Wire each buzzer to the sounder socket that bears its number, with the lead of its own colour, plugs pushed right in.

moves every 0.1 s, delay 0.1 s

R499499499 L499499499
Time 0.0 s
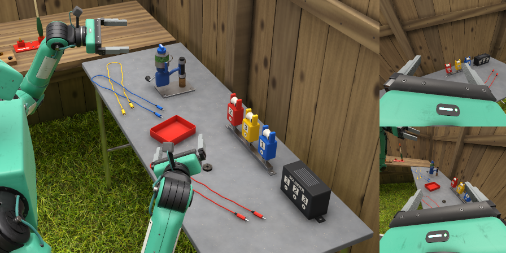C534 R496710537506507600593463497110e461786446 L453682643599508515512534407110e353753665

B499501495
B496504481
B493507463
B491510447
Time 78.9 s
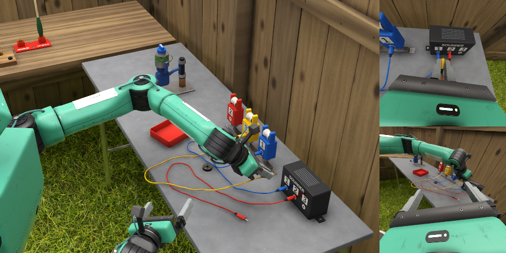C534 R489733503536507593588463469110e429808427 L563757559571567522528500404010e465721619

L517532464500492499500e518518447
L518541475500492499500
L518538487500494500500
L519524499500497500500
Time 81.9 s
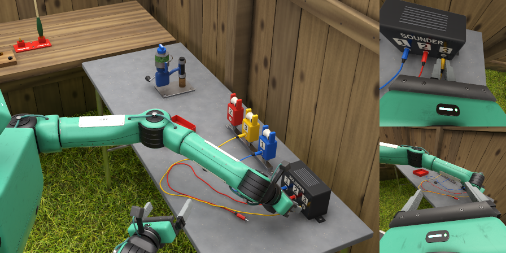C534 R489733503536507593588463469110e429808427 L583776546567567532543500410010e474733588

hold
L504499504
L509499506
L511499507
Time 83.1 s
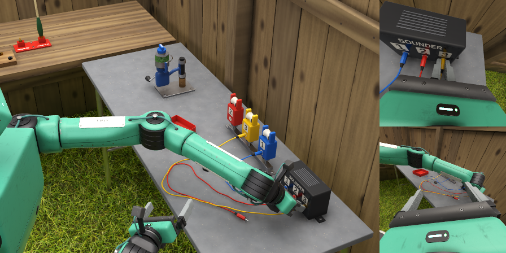C534 R490733503536507593588463469110e429808427 L585776547568566532543500410010e474733586

hold
hold
L499499501500500500530
hold
L498499500
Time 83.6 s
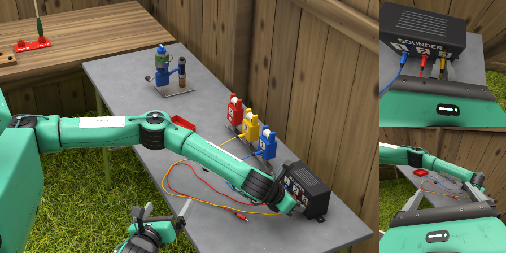C534 R489733503536507593588463469110e429808427 L585776547568566532543500410024e474733586

hold
L498497499
L492492497
L484485493500501500500
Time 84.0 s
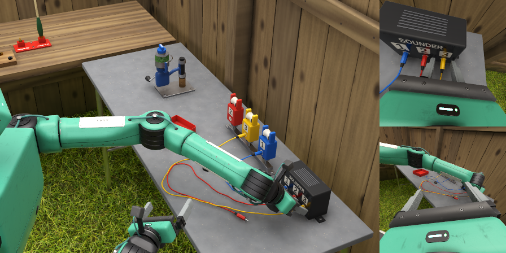C534 R489733503536507593588463469110e429808427 L585776547568566532543500410040e474733586

L476479488500507500500
L470477484500513499500
L467482488500517499500
L468487493500519499500
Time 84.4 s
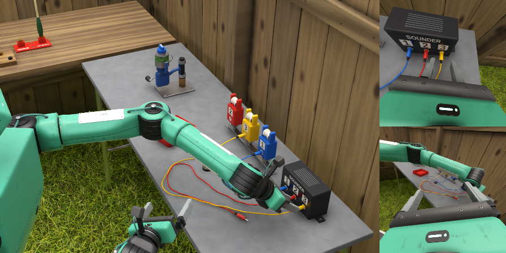C534 R489733503536507593588463469110e429808427 L575768542572566524531500405040e472728600

L469492499500519500500
L469495503499519500500e485496543
L468496507499519499500
L468497509500519499500
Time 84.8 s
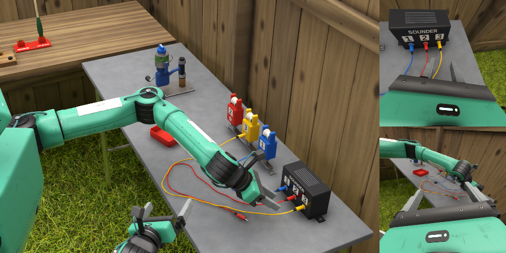C534 R489733503536507593588463469110e429809427 L563766541575565506508500400040e468726614

L467498510500519500500
L467499510500519500500
L468500510500519499500
L471502509500519499500e477502533
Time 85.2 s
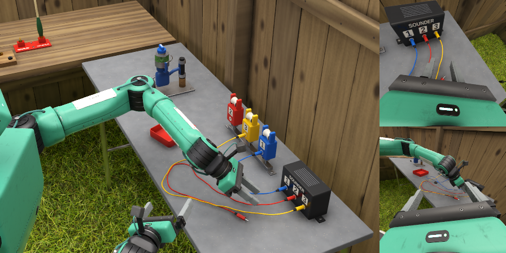C534 R489733503536507593588463469110e430809427 L550766545575565485481500402040e459726632

L473504507500519500500
L475506506500519500500
L480511504500519500500
L485513501499518499500
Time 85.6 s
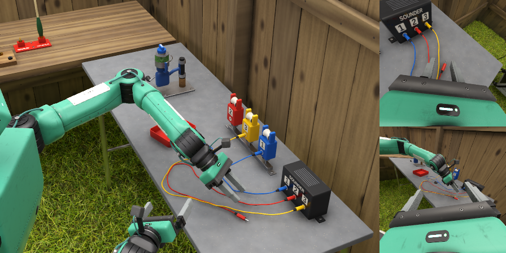C534 R489733503536507593588463469110e429809427 L537768549567565463452500413040e448728647

L491513498499515499500
L496511497500510500500
L499506498500505500500
L500501499500502500500
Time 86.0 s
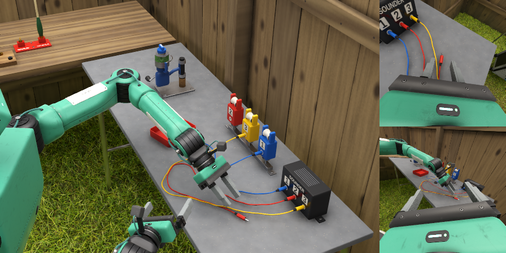C534 R489733504536507593588463469110e429809427 L534773548559564451437500423040e446730649

L499499500
hold
hold
hold
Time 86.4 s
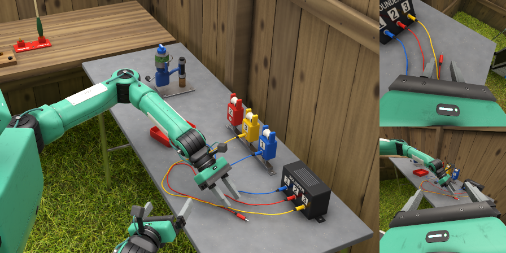C534 R489733504536507593588463469110e429809427 L534774548558564450435500424040e445731649

L500499499
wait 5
L499499499
hold
hold
hold
L504504496500500500479e505499495
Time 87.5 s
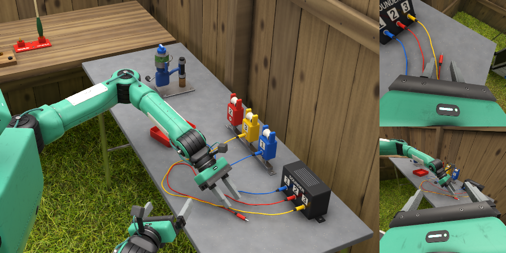C534 R489733504536507593588463469110e429809427 L535774548558564450435500424040e446731649

L510510492
L513515490
L513518491
L509516494
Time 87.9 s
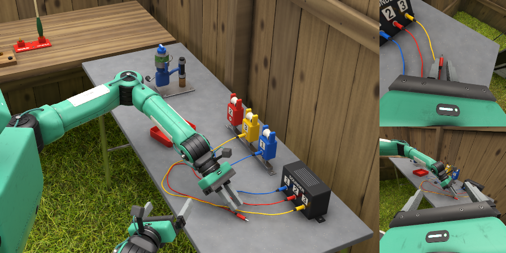C534 R489733503536507593588463469110e429808427 L538778545558564450435500424019e449732645

L504512495
L501506498
L500501499
hold
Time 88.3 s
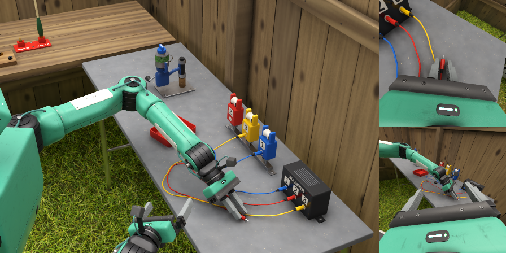C534 R489733504536507593588463469110e429808427 L541784544558564450435500424019e451735643

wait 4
L499499500500500500481
hold
hold
L499499499
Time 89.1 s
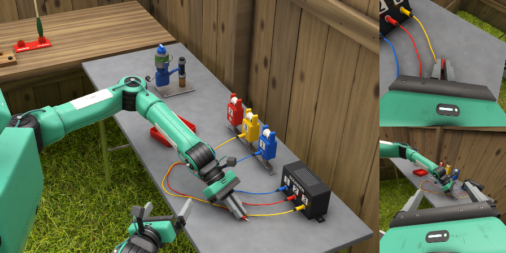C534 R489733504536507593588463469110e429808427 L541784544558564450435500424010e451735643

L498493500
L497482501500499500500
L494468507500495500500e496485504
L489457515500490500500e491480509
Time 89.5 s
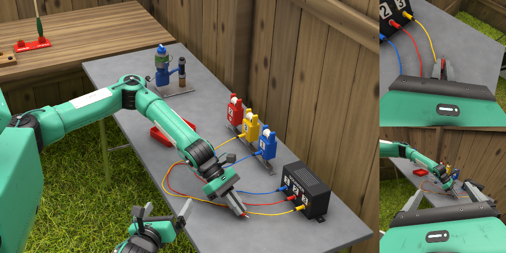C534 R489733504536507593588463469110e429808427 L541779544559564451436500423010e451733643

L482455525501486500500e484481516
L475463534500484500500e477485522
L470477542500484500500
L468489547500484500500
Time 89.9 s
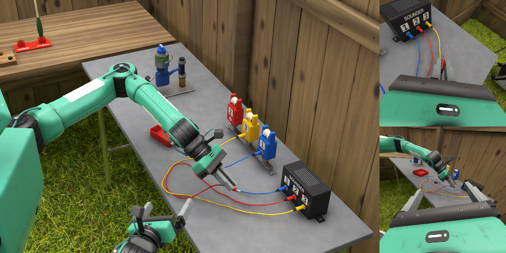C534 R489733503536507593588463469110e430809427 L533763556568564464454500411010e444726650

L468495549500485500500
L470498551501485501500
L473499554501485501500e461501524
L476499555500485500500
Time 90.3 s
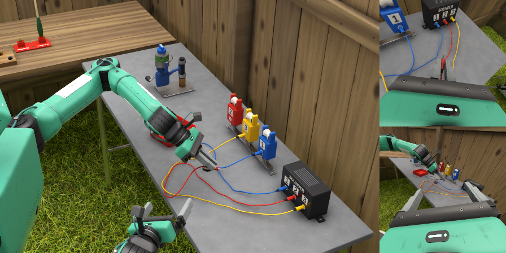C534 R489733504536507593588463469110e430809427 L520761577574564480474500403010e428727663

L478499556500485500500
L481499557500485501500
L483498558501485501500
L485498558501485500500
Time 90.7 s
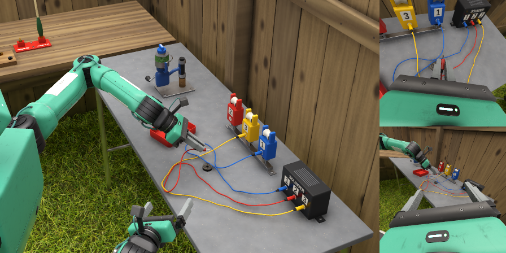C534 R489733504536507593588463469110e430809427 L511761601577564496496499400010e410729672

L488498559500484500500
L492498560500484500500
L503498557501484500500e483501504
L518501552501484500500e502497499
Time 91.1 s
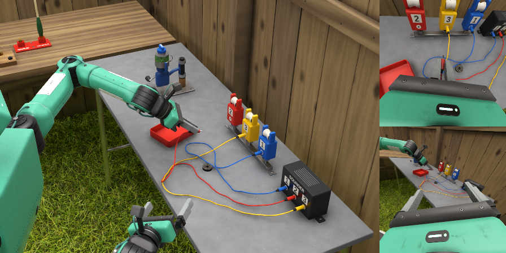C534 R489733504536507593588463469110e430809427 L507760627575564514518500402010e395732677

L530508545500485500500e518496496
L535518538500485500500
L533519529500488500500
L527513519
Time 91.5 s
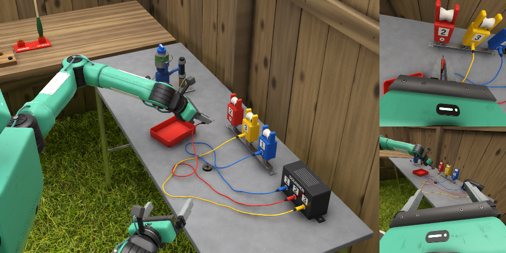C534 R490733504536507593588463469110e429809427 L521766647570565531541500409010e402731675

L518505510501498499500
L509500503
hold
L500499499500500500500
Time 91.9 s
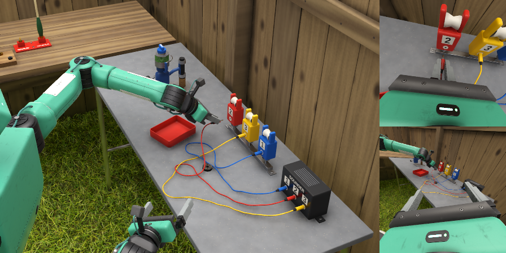C534 R489733504536507593588463469110e429809427 L526768650570564533543500409010e405731674

L499499499
hold
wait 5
L507499502
L514499505
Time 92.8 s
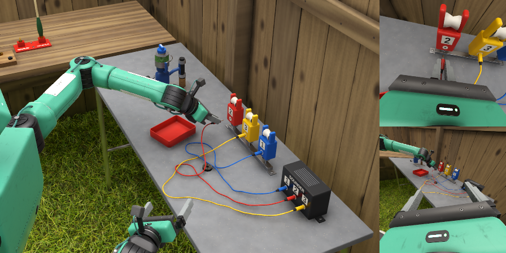C534 R489733504536507593588463469110e429809427 L527768650569564533543500409010e405731674

L514500505
L509499504
L507498503
L506498503
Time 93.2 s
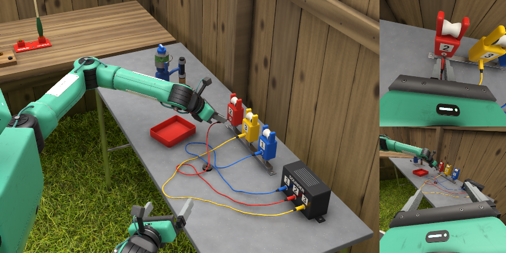C534 R489733504536507593588463469110e429809427 L532768652569564533542500409010e409731672

hold
L501499502
L500499501
hold
L500499501
L504499503
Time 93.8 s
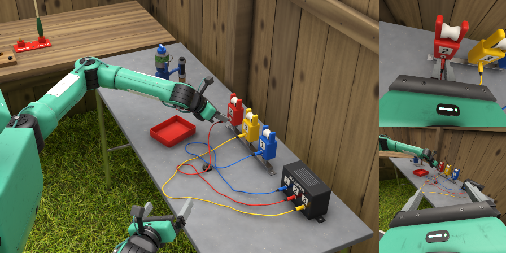C534 R489733504536507593588463469110e429809427 L534768652569564532542500409010e410731672

L509499504
L512499505
L512499506e511496495
L509499505
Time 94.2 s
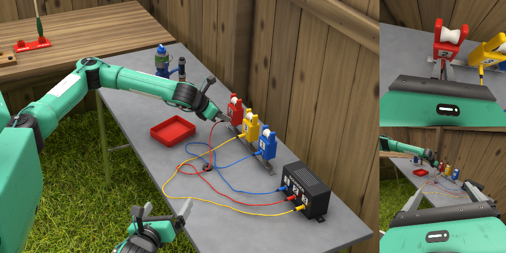C534 R489733504536507593588463469110e429808427 L536768653569565532542500409010e412731671

L508499504
L503499502
L498499500501500497500
L497499499
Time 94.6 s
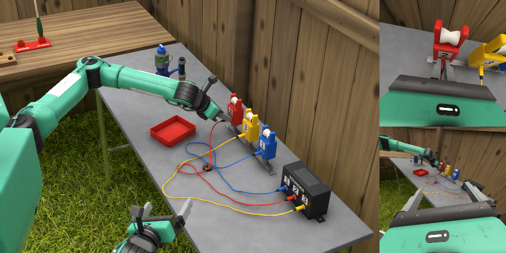C534 R489733504536507593588463469110e429809427 L536768653568566532543500410010e413730671

hold
hold
hold
hold
L498498499500500500540
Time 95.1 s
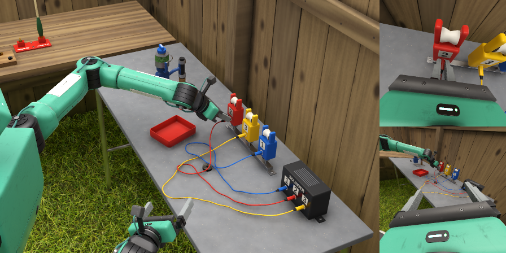C534 R490733504536507593588463469110e429809427 L536768653570564533542500409010e412730671

hold
L499498499
hold
hold
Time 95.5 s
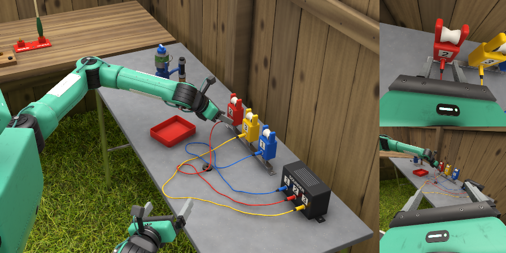C534 R489733504536507593588463469110e429809427 L536768653569564533543500410050e412730671

hold
L495495497
L488488494
L479478490
L471468487
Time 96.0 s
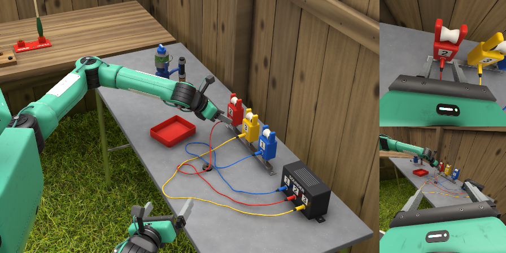C534 R490733504536507593588463469110e429809427 L534766652570564533542500409050e410730672

L467461485
L468457485
L470456485
L470455485
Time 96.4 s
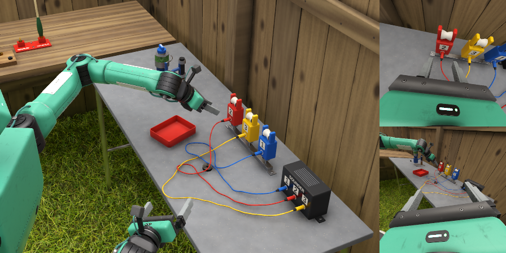C534 R489733504536507593588463469110e429809427 L520749646570564533542500409050e402728675

L473460487
L479469490
L487481494
hold
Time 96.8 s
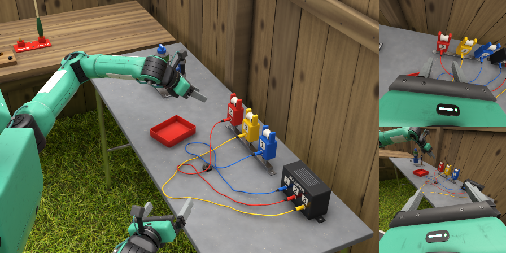C534 R489733504536507593588463469110e429809427 L511736641570564532542500409050e400727675

L499497499
hold
hold
hold
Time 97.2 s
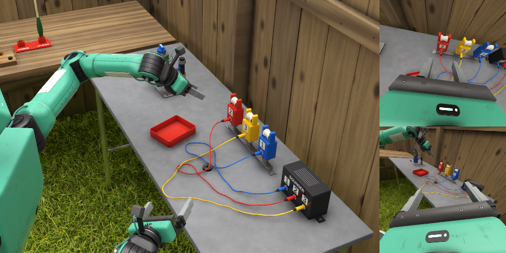C534 R489733504536507593588463469110e429809427 L510734641569564533543500410050e400727675

hold
hold
hold
hold
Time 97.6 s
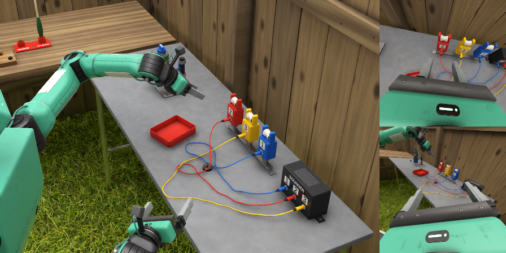C534 R489733504536507593588463469110e429809427 L510734641569564533543500410050e400727675

hold
hold
hold
hold
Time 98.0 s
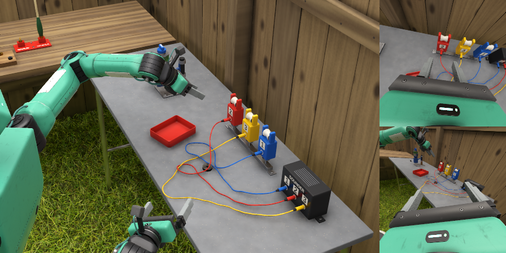C534 R489733504536507593588463469110e429809427 L510734641569564533543500410050e400727675

done
